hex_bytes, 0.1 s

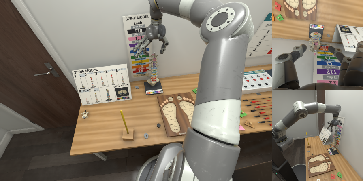R 80 471 701, -2 100 0, -99 -2 -15, 73, tips 0 -49 177, 30 124 158, 0 47 178, -30 124 158. Base. Camera 858, -6 77 63, 100 8 0

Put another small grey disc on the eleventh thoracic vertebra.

8F885E8327FC80875F891800800800800800800800800800800800800800800800
